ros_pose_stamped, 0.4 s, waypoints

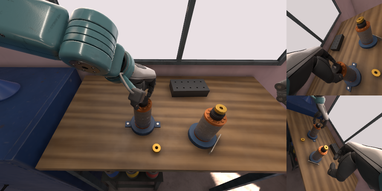R 333 -284 1075, 0 0 -100, 87 50 0, 5, tips 18 33 106, 18 62 107, 6 43 74. L 437 6 992, -1 0 -100, -81 59 1, 28, tips 15 -17 124, 15 -77 125, 6 -44 73. Base. Head 1 46. Camera 189 1 1267, 69 1 -72, 2 -100 0
right_pose: {position: {x: 0.3328, y: -0.2843, z: 1.0754}, orientation: {x: -0.500, y: -0.866, z: -0.002, w: 0.000}}
right_gripper: {position: 0.0048}
right_thumb: {thumb_x: 0.0181, thumb_y: 0.0328, thumb_z: 0.1061}
right_index: {index_x: 0.0184, index_y: 0.0616, index_z: 0.1075}
right_middle: {middle_x: 0.0059, middle_y: 0.0435, middle_z: 0.0739}
left_pose: {position: {x: 0.4372, y: 0.0059, z: 0.9924}, orientation: {x: 0.454, y: -0.891, z: -0.004, w: 0.004}}
left_gripper: {position: 0.0282}
left_thumb: {thumb_x: 0.0151, thumb_y: -0.0168, thumb_z: 0.1243}
left_index: {index_x: 0.0152, index_y: -0.0765, index_z: 0.1254}
left_middle: {middle_x: 0.0062, middle_y: -0.0436, middle_z: 0.0727}
base: {forward: 0.0000, left: 0.0000, turn_left: 0.000}
head: {pan: 0.017, tilt: 0.804}

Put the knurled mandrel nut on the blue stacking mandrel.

right_gripper: {position: 0.0049}
right_thumb: {thumb_x: 0.0180, thumb_y: 0.0328, thumb_z: 0.1061}
right_index: {index_x: 0.0190, index_y: 0.0612, index_z: 0.1073}
right_middle: {middle_x: 0.0058, middle_y: 0.0438, middle_z: 0.0740}
left_pose: {position: {x: 0.4372, y: 0.0059, z: 0.9965}, orientation: {x: 0.452, y: -0.892, z: -0.004, w: 0.004}}
left_gripper: {position: 0.0237}
left_thumb: {thumb_x: 0.0152, thumb_y: -0.0218, thumb_z: 0.1238}
left_index: {index_x: 0.0154, index_y: -0.0725, index_z: 0.1249}
left_middle: {middle_x: 0.0062, middle_y: -0.0436, middle_z: 0.0733}
base: {forward: -0.0002, left: 0.0000, turn_left: 0.000}
